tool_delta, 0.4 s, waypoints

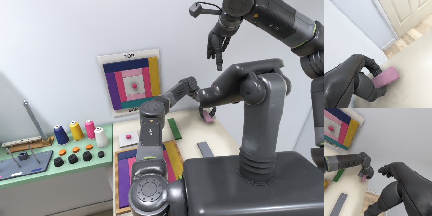R 163 228 620, 0 100 0, -3 0 100, 96, tips 15 -12 123, 21 106 124, 4 106 125, -13 107 122, -28 104 102. L 203 611 839, 0 100 0, -98 0 -21, 30, tips 15 -24 124, 23 -69 125, 6 -69 125, -10 -40 61, -21 -39 56. Base. Camera 640, -4 55 84, 100 7 0

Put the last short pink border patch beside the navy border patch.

R501499500500500500500 L515524470500500514485t500489498i499506499m500506498r500500497l500499497 B499500500
